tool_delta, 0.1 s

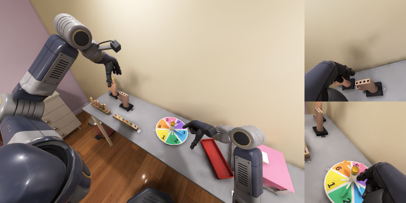R 181 477 256, -42 91 -5, -13 0 99, 64, tips 15 -7 125, 15 100 125, 6 43 74, -10 40 66, -22 39 60. L -187 260 448, 0 100 0, -14 0 -99, 96, tips 15 12 123, 21 -106 124, 4 -106 125, -13 -107 122, -28 -104 102. Base. Camera 655, 0 68 73, 100 0 0

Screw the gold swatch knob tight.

done
